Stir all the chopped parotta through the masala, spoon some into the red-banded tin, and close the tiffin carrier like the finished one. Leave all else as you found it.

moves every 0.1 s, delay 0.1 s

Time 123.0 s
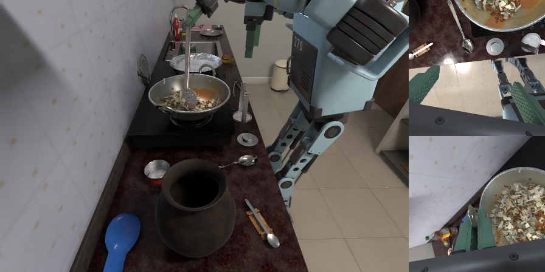C539 R483546463437566458518564574005e538529559 L535555421500600500532500595108e574527361

R497509486501492504500
R498518498501496502500
R500522509
R502521519
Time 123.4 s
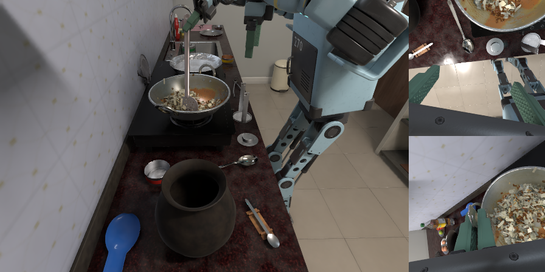C539 R481551458439564453505563578005e537532556 L535555421501600500532500595108e574527361

R502519526
R502516532
R502512537
R502508541
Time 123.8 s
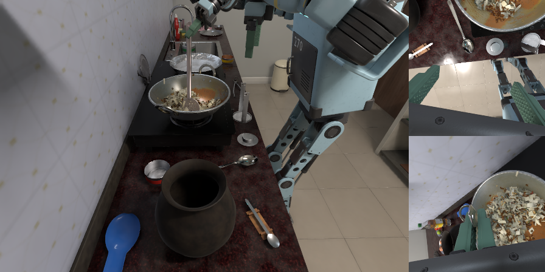C539 R482558470439562451505565576005e537538568 L535555421500600500532500595108e574527361

R503506543e512500536
R503504540
R502502537
R501499532
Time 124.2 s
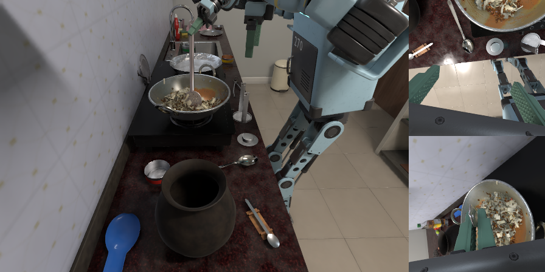C539 R484560487440562450505566575005e542540584 L535555421500600500532500595108e574527361

R500491527
R500483522
R499476517
R496475516501499502500
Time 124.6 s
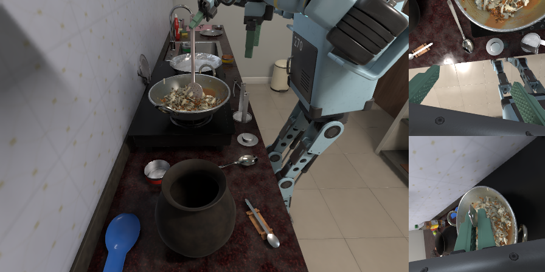C539 R484555498440564451505564577005e547539593 L535555421501600500532500595108e574527361

R491480519500495505500
R485488525498490508500
R478494531497486510500
R476497533496485511500
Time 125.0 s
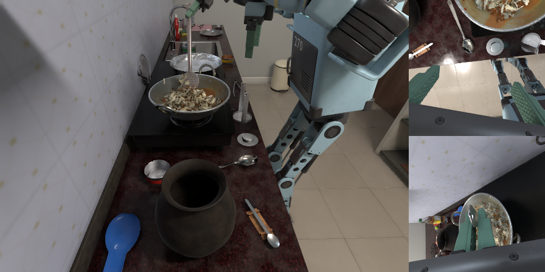C539 R480548508441558444491564576005e551538599 L535555421500600500532500595108e574527361

R477498532497485511500
R481503526498488510500
R487510517498493507500
R494518506499496503500
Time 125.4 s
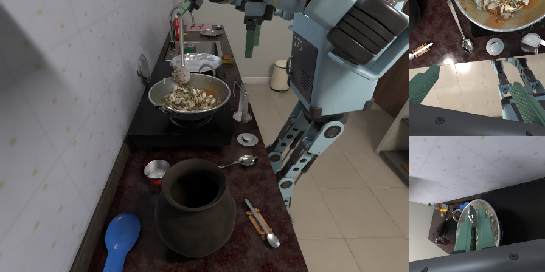C539 R470549520446547430466565568005e555547605 L535555421500600500532500595108e574527361

R501523496
R505523486
R508521479502500500500e497502497
R511517473e495499495
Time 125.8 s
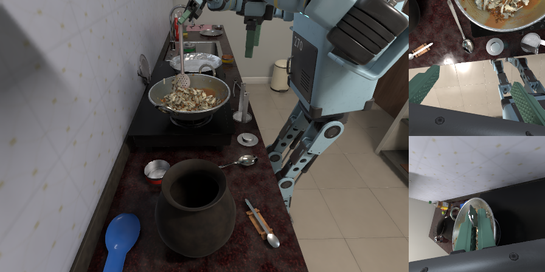C539 R471557517447544428464565567005e556553606 L535555421500600500532500595108e574527361

R513514467e492499491
R515510462
R515506460
R515504460
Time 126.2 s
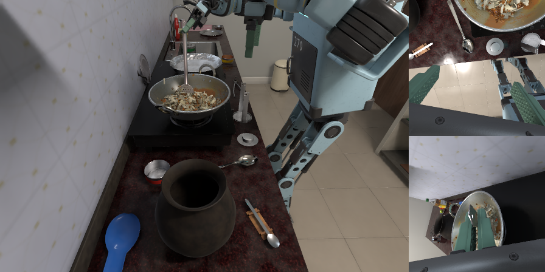C539 R477563503446545429464564568005e553552603 L535555421500600500532500595108e574527361

R514503464
R513500468
R512496471
R510488476
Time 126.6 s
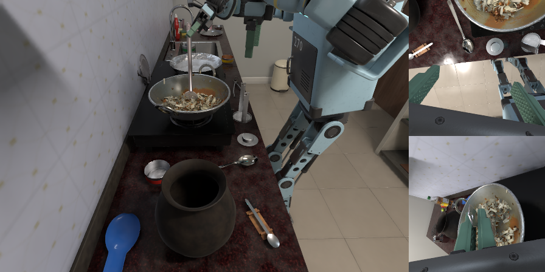C539 R482562489446545429464563568005e547552595 L535555421501600500532500595108e574527361

R507477482
R505473487
R504477491
R502486495498499500500
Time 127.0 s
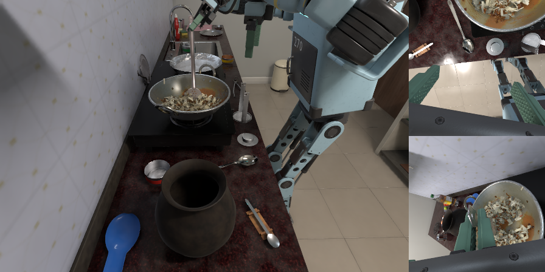C539 R485554481447546429464563568005e544548589 L535555421500600500532500595108e574527361

R500493498
hold
hold
hold
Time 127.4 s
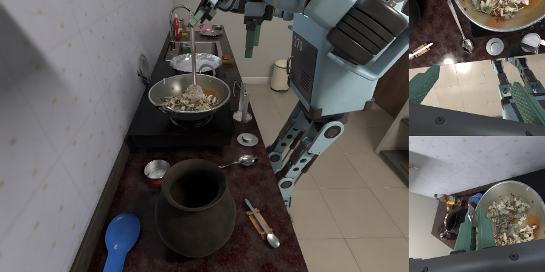C539 R485551480447545428463564567005e544546588 L535555421501600500532500595108e574527361

hold
hold
hold
hold
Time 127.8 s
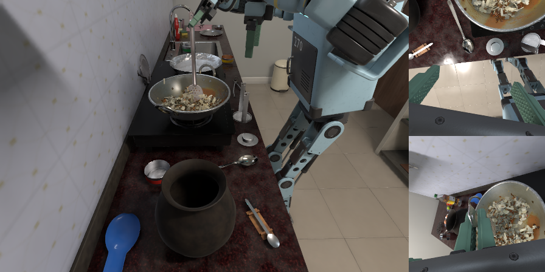C539 R485551480447545428463564567005e544546588 L535555421500600500532500595108e574527361

hold
hold
hold
R506496493501499500500
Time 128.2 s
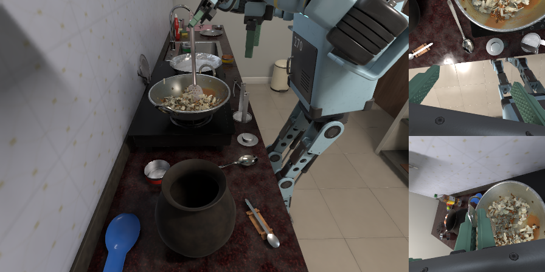C539 R485551480447545428463564567005e544546588 L535555421500600500532500595108e574527361

R512491484504497501500e496486490
R520485473506495503500
R525482466508493504500
R529479462509492505500
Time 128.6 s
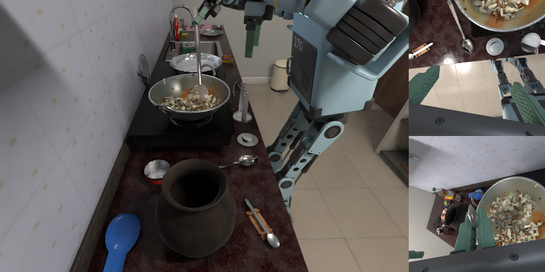C539 R492546472450549429458558570005e542541584 L535555421501600500532500595108e574527361

R527480463509492505500
R522489470507494504500
R516500478505496503500
R505512492
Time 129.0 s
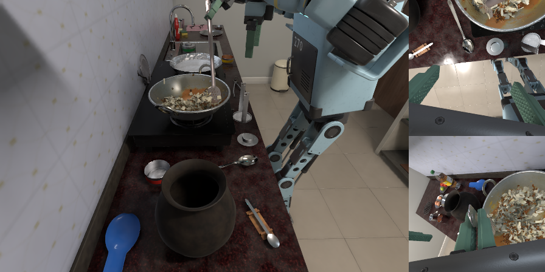C539 R502540458454555431447545571005e539531570 L535555421500600500532500595108e574527361

R496522504500499500500
R488525512
R483522516
R478518521
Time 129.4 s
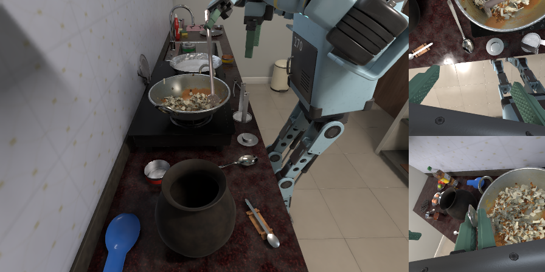C539 R500549459455555430445545570005e539535571 L535555421501600500532500595108e574527361

R473515526
R470510530
R469506531
R470503530
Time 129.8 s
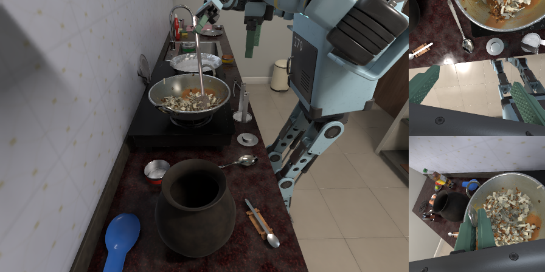C539 R489554470456555428445547569005e540541578 L535555421500600500532500595108e574527361

R472501526
R475497523
R478493521
R483483516
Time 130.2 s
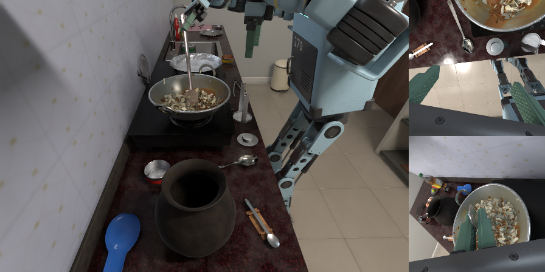C539 R477554481456555429445547570005e541544583 L535555421500600500532500595108e574527361

R489475512501501502500
R492477515498502505500
R494487521494503507500
R496503530488503509500e516519534
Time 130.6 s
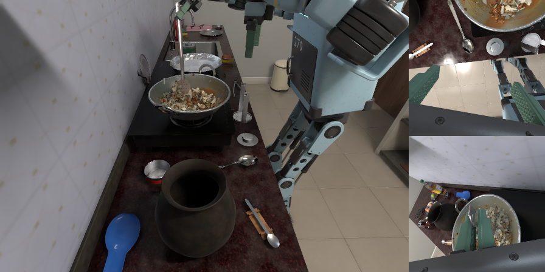C539 R472545488452552429445545570005e542541584 L535555421500600500532500595108e574527361

R499513537484503511500
R501518542482503512500
R501520544481504512500
R501518539484504511500
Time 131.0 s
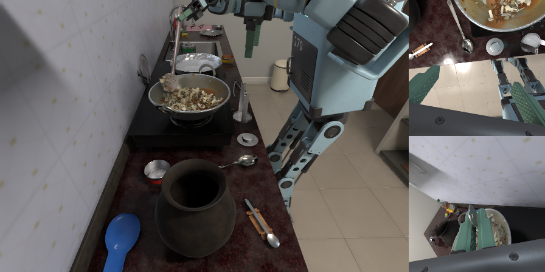C539 R472551505441523422440552561005e552553601 L535555421501600500532500595108e574527361

R501515530487502509500
R501518519492501506500
R501524509496501502500
R506525500e507519501
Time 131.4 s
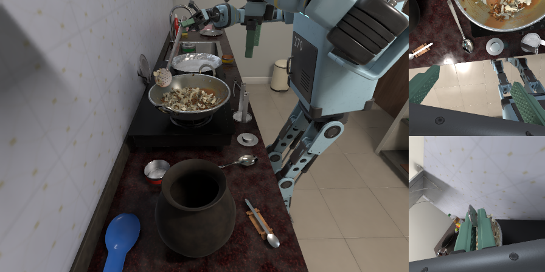C539 R473559516438503422435554554005e562566611 L535555421500600500532500595108e574527361

R511527494e506515501
R514527492e507514501
R516526491e509524498
R523524486
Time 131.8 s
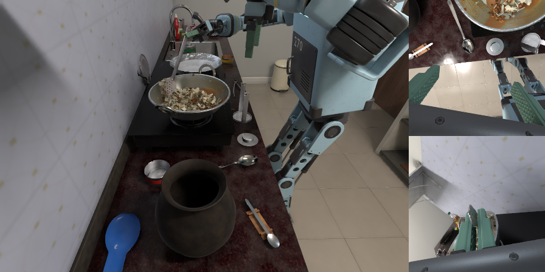C539 R478570514437501422435555553005e566574611 L535555421500600500532500595108e574527361

R530520482
R535512480
R538507478
R536503478
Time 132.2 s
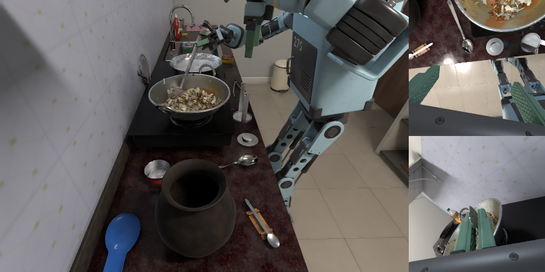C539 R490577507436502423436554555005e573594606 L535555421501600500532500595108e574527361

R533500480
R530496482
R526491484
R520482488
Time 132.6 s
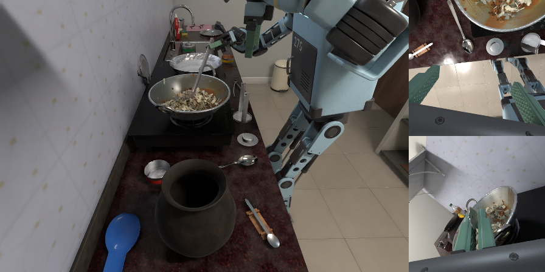C539 R504576499436503423436554555005e579605600 L535555421501600500532500595108e574527361

R514475492
R509474494498499500500
R506480496
R503489498
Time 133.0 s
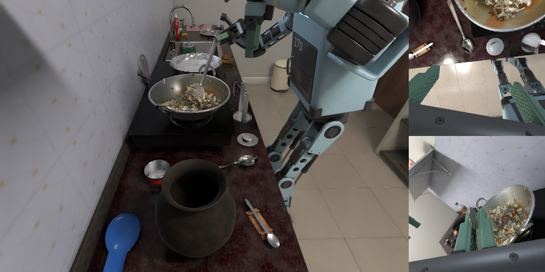C539 R510567496437503422436555554005e576606597 L535555421500600500532500595108e574527361

hold
hold
hold
hold
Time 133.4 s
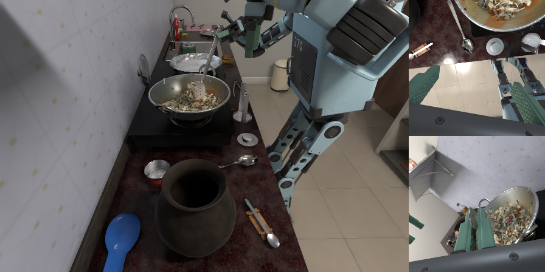C539 R511565496437502422436555553005e575605596 L535555421501600500532500595108e574527361

hold
hold
hold
hold
